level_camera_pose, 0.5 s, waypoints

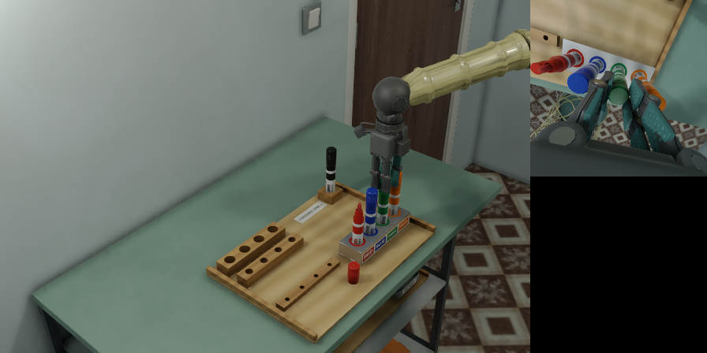R 264 924 1347, 0 100 1, 67 0 74, 24. Camera 1105, -2 56 83, 100 3 0
R566731587500600501567500574024

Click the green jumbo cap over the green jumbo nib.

R566732587501600500567500575014
